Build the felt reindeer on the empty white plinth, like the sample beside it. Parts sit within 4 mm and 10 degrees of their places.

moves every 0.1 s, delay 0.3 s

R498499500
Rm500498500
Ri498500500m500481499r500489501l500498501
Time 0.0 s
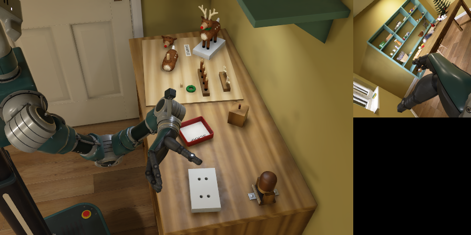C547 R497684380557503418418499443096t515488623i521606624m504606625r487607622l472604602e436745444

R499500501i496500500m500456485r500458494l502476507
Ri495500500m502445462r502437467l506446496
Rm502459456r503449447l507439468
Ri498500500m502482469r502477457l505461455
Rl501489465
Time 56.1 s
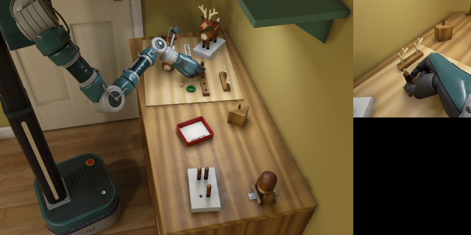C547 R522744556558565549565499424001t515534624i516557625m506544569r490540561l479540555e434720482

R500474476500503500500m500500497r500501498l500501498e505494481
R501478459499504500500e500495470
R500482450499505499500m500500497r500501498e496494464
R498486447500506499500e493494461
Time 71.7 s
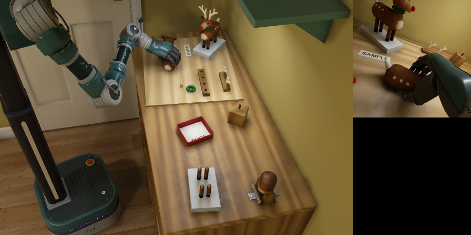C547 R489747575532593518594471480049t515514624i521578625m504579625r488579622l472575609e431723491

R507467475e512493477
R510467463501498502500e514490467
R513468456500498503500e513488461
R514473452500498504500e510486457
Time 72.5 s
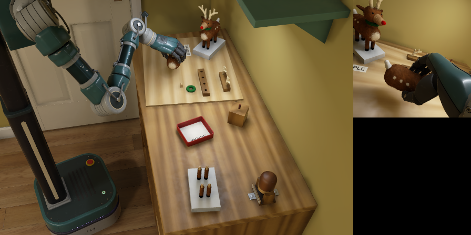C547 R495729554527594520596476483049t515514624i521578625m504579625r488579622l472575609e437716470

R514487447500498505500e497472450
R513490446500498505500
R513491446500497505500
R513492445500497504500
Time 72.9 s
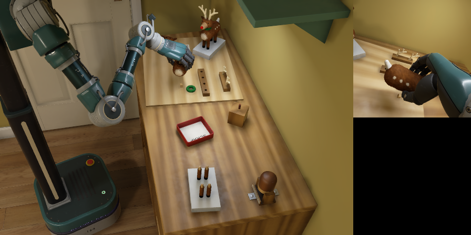C547 R502722533519596522598484487049t515514624i521578625m504579625r488579622l472575609e438706450

R512494444500497503500
R510495444500497501500t499513498l501500500
R509496444500497500500
R509497445499497499500
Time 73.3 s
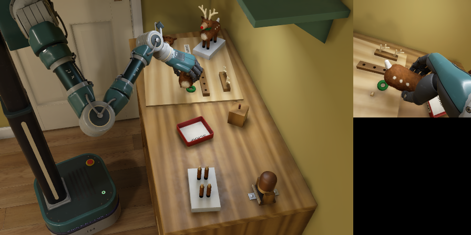C547 R507719511512597523599490490049t515514624i521578625m504579625r488579622l472575609e433692430

R508498445499497498500
R507499444499497497500
R506500442500498497500
R505500442500498496500
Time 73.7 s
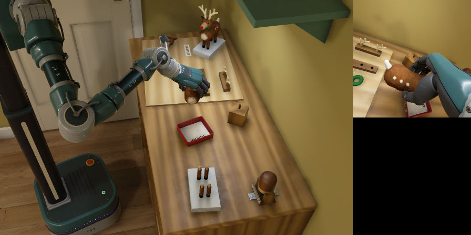C547 R512718488510597524599490495049t515514624i521578625m504579625r488579622l473576609e422679417

R504500442499498495500
R502500443499497494500
R502500443499497494500e477499495
R501500443500497495500
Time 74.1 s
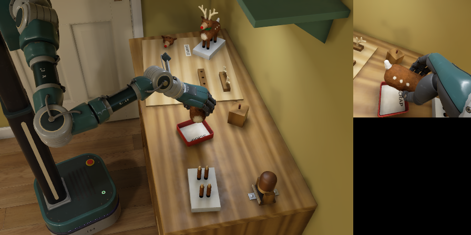C547 R515718466514596525599486499049t515514624i521578625m504579625r488579622l473576609e409681414

R501500444500498495500
R501501444500498495500
R500502445499498496500
R500503449499498497500
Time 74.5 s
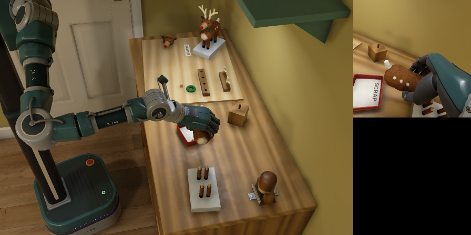C547 R517718442520595525598479503049t515514624i521578625m504579625r488579622l473576609e401681412

R499504457
R499506467500499499500t501512499l499499500
R499509478
R499509488499499500500
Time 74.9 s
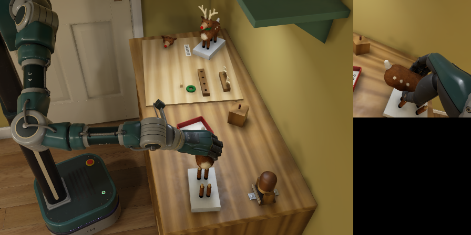C547 R517719420524593526596473505049t515514624i521578625m504579625r488579622l473576609e401684413

R499504496499499500500
hold
hold
hold
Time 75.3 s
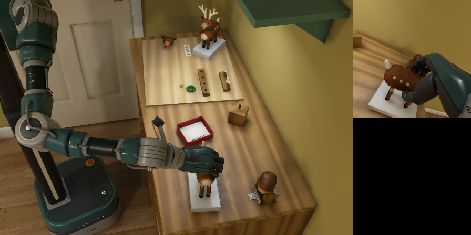C547 R518723412524593526596473507049t516514624i521578625m504579625r488579622l472575609e402685414

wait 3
R500499502
Rt499513498m499496499r501498499l501500500
hold
hold
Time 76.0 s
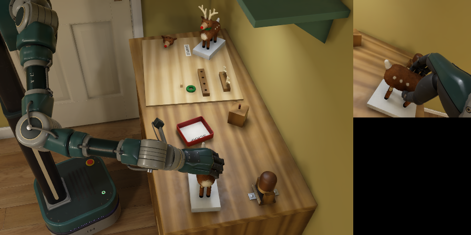C547 R518722412524593526596473507049t516514624i521578625m504579625r488579622l472575609e402685414

hold
R499501500500499500500
R499504500500498499500
R499505499500498499500
R499505500
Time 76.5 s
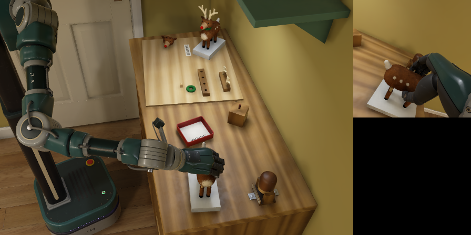C547 R518722412524593526596473507049t515514624i521578625m503579625r489578621l473575609e403685414

R499505501
R499506501
R499506501
R499505501
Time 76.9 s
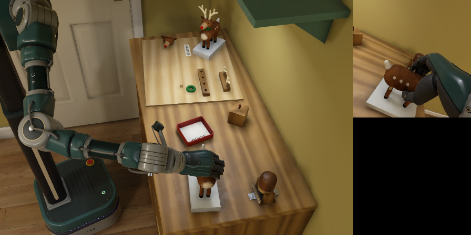C547 R518725411525593527596472509049t515514624i521578625m503579625r489578621l473575609e403687415

R499505501
R499505501
R499506501e504500500
R499505501
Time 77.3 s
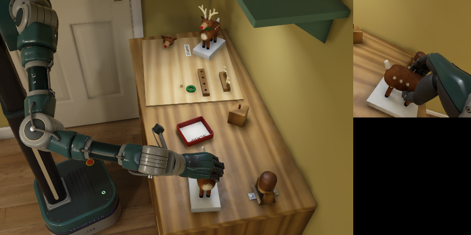C547 R518727411525593527596472509049t515514624i521578625m503579625r489578621l473575609e404688416

R498505501
R498505501
hold
R499502501
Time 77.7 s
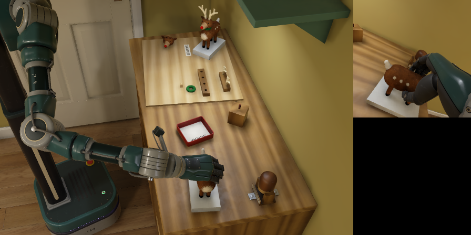C547 R518730411525593527596472509049t515514624i521578625m503579625r489578621l473575609e404688416

hold
hold
hold
Rt500507500i500496500m500498500r500499500
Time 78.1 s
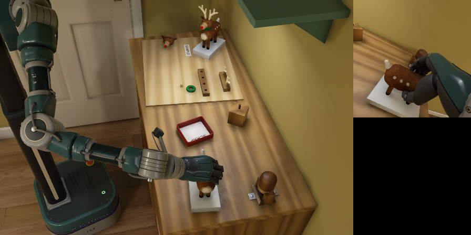C547 R518730411525593527596472509049t515514624i521578625m503579625r489578621l473575609e404689416

R499501502t500501500i500499500m500499500r500499500
Rt500499500i500501500m500501500r500501500l500501500
Rt500499500i500502500m500502500r500502500l500502500
Rt500498500i500502500m500503500r500503500l500503500
Rt500498500i500503500m500503500r500503500l500504500
Rt500493500i500508500m500507500r500508500l500511500
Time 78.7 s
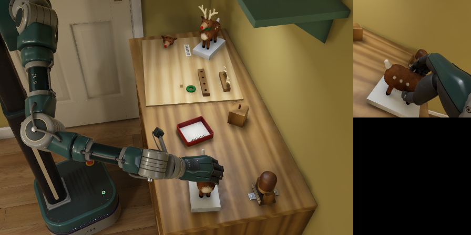C547 R518730411525593527596472509052t515512624i521579626m503580625r488579621l473576609e404689416

Rt500488500i500513500m501512500r500513500l500516498
Rm501511500r499511500l500514497
Rr499507500
hold
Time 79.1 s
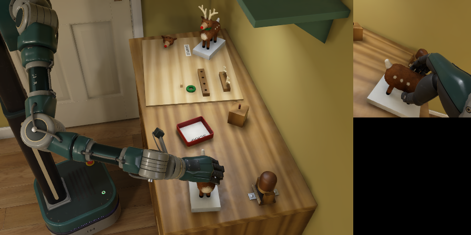C547 R518731411525593527596472509062t515508624i521586626m503585625r488585621l472585610e404689416

R497492499
R495481497
R492474504501501500500
R490475521502505501500
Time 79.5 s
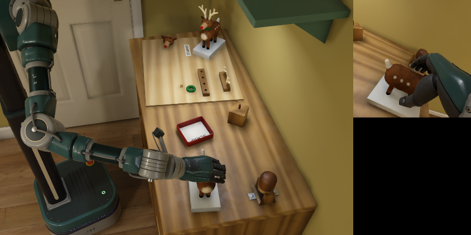C547 R518731411525593527596472509080t515499624i521594626m504594625r488595621l472596607e404688416

R490482539503508502500
R492490551505511503500
R494496555506512503500
R495500556507514503500
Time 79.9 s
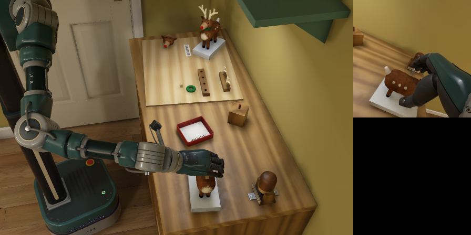C547 R515722415525593527596473504080t515499624i521594626m504594625r487595621l472596607e397685413

R496501557507515503500
R497501557508516502500
R498501556508517502500
R498501554508517501500
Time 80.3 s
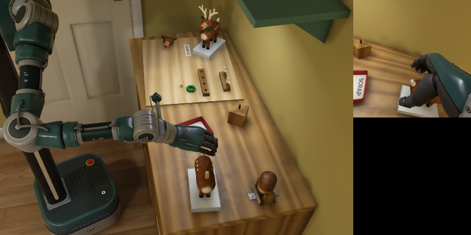C547 R512721437526592530596477486080t515499624i521594626m504594625r487595621l472596607e394687414

R497501553508517501500
R496502551508518500500
R495504550508518500500
R494505550508517499500
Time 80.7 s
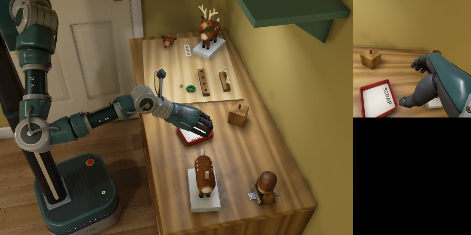C547 R512721459531589533591482462080t515499624i521594626m504594625r487595621l472596607e398701424

R493506549508517498500e511533545
R492508549508517498500e508531549
R491510548508517498500e505529552
R490511548507517497500e501527556
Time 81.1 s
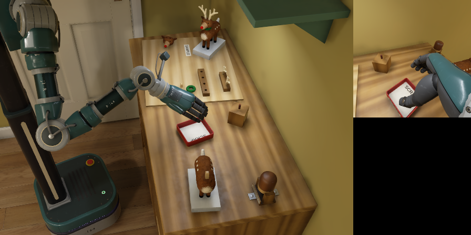C547 R510722480540585534578487439080t515499624i521594626m504594625r487595621l472596607e403716441

R488513548507518496500e497523557
R487515550506518496500e494519558
R487518550506517496500e498513549
R488520550506516496500e508506533
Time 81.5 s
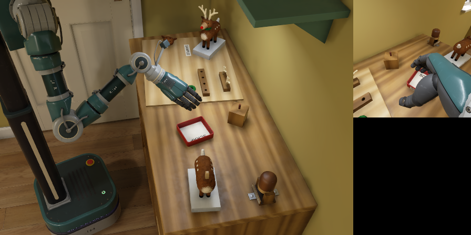C547 R507726499551580532561492421080t515499624i521594626m504594625r487595621l472596607e404727463

R490521546505514496500e516500520
R492520540504512496500e520498514
R495519531503509497500e519497510
R499517521502507498500e515498508
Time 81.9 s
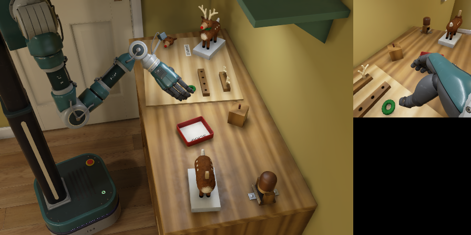C547 R503733519563574525540497408080t515499624i521594626m504594625r487595621l472596607e406730479

R501512512501504499500
R500506506
R499501501
hold
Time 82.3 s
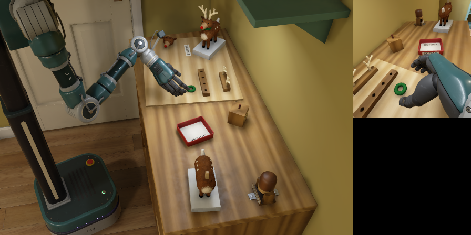C547 R502741530568570519528499404080t515499624i521594626m504594625r487595621l472596607e412729483

hold
hold
hold
hold
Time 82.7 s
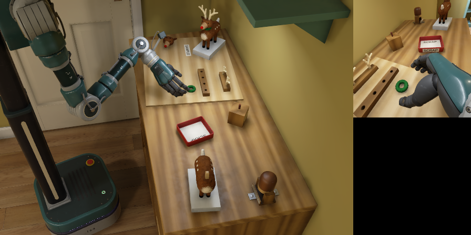C547 R502742530568570519528499404080t515499624i521594626m504594625r487595621l472596607e412729483

R499500500
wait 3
Ri500501500m500499500
Rt500497500i498504500m500486497r500492500l500498501
Rt500493500i496508500m501461481r500467491l502480504
Rt500490499i495509498m502455463r502449468l506452493
Rt500492498i496507498m502469458r503458451l507446466
Rm501487472r502481458l504467451
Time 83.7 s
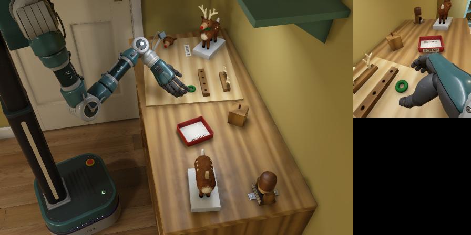C547 R502742530568571519528499404078t515497624i520597626m504585624r487590621l473594607e412729483

Rr501496477l501492465
Rt500499500m500498493l499502484
Rr500499497l500501496
Rr500500498l500501497
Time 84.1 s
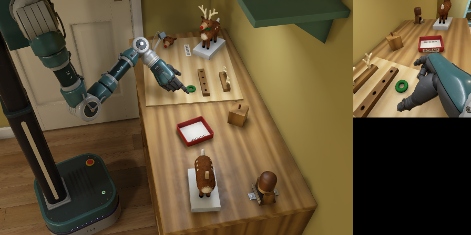C547 R502742530568571519528499404072t515488623i516606624m506545580r490541571l479537569e412729483

Rl501500498
hold
hold
hold
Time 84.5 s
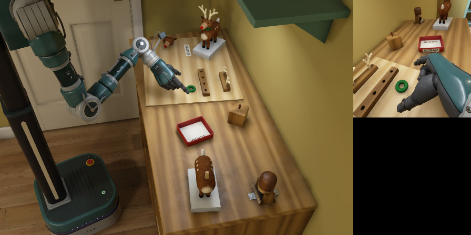C547 R502742530568571519528499404072t515488623i515606624m506543574r490540566l479539560e412729483

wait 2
R502503501t500507502i500491502
R505507502t500509502i500489502
R506509502t500508501
R506509502t500505500i500494500
R506507503501500499500t499503500i499495500e506498499
R505507503t499504500i499495500e509497497
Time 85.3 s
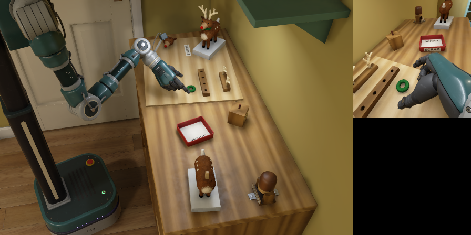C547 R504744531568571519528499404058t516496625i516596625m506543574r490540566l479539560e412729484

R505506502t500504500i500495500e508497498
R504507501i500495500e506499500
R504506502t500503500i500495500e506498500
R503505502t500504500i500495500e508498498
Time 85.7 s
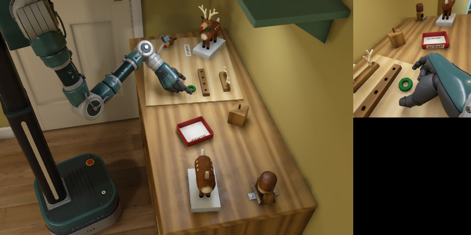C547 R507747531569570519528499404050t515501625i515589625m506543574r490540566l479539560e415728484

R503504502i500495500e507497499
R503504501t500503500i500495500
R502503501t500503500i500495500
R501503501t500503500i500495500
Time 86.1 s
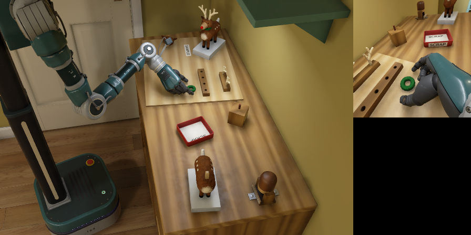C547 R509750532569570519528499404043t515505625i515583625m506543574r490540566l479539560e417728483

R501502501t500503500i500495500
Rt500503500i500495500
Rt500504500i500495500
R499500500i500495500
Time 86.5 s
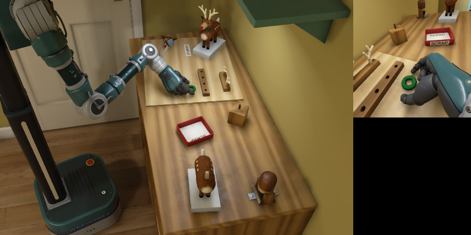C547 R510751532569570519528500404037t515508625i515577625m506543574r490540566l479539560e418728484

Rt500504500i500495500
Rt500505500i500494500
Ri500494500
Rt499505500i500494500
